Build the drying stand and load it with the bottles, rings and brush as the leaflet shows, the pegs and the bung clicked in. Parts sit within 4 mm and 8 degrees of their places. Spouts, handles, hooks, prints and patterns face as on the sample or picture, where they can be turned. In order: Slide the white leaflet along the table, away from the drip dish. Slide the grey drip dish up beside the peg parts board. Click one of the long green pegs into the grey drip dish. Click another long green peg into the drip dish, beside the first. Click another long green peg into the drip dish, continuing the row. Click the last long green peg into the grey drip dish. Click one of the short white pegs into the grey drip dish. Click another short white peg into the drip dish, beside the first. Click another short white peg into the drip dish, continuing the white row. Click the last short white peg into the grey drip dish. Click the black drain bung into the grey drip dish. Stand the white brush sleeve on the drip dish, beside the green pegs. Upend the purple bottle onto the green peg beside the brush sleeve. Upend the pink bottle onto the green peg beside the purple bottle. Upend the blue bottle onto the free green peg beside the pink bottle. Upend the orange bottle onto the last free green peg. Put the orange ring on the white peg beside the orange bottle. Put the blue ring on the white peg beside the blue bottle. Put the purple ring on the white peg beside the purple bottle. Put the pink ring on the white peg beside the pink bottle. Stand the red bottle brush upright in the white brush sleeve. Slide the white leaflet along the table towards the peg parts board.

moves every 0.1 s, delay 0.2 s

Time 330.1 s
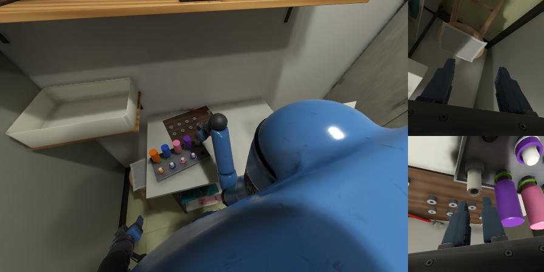C552 R495651370463586534444509417021e534654290 L424682268475582551422514439058e475641166 E462552

R487505548497496494500
R490505547497496495500
R495503544498496497500
R498501539500495498500
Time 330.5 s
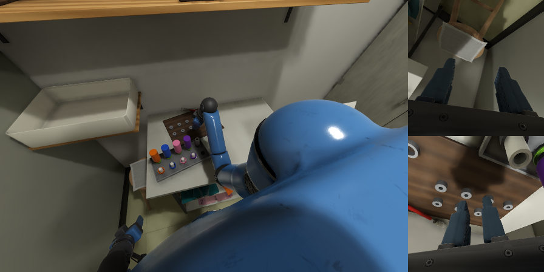C552 R489653391469591528451510413021e527648310 L424682268475582551422514439058e475641166 E462552

R501500529500496498500
R502500519500497499500
R501500510
hold
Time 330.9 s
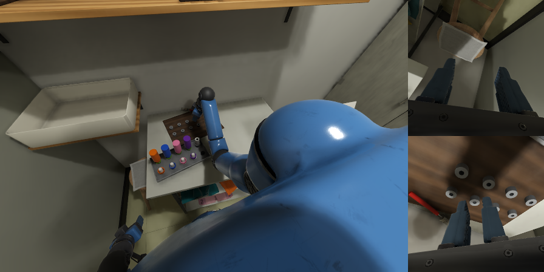C552 R489654406471593524458510410021e524640325 L424682268475582551422514439058e475641166 E462552

hold
hold
hold
hold
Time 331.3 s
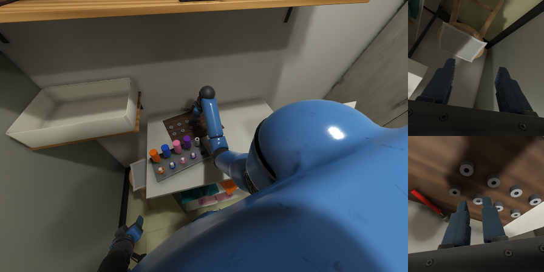C552 R489654408470592524459510410021e524639327 L424682268475582551422514439058e475641166 E462552

R500505500e500505500 L500505500e499505500
R501513500e500513500 L500513500e499513500
R501520500e500519499 L500520500e500519499
R500522500e500521499 L500522500e500520499
R500522500e500521499 L500521500e500520499
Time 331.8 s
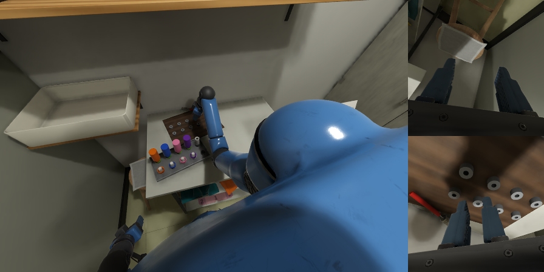C552 R489655408470592524459510410021e524640326 L424683268475582551422514439058e475641166 E462552

R500517500e499519501 L500517500e500520500
R500509500e499513502 L500509500e500515500
L500502500
hold
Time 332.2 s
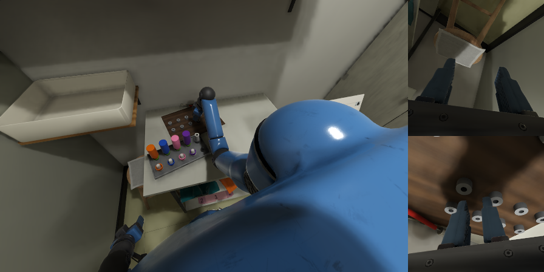C552 R489655408470592524459510410021e525640326 L424683268475582551422514439058e475641166 E462552

hold
hold
R500500501
R502499509500498499500
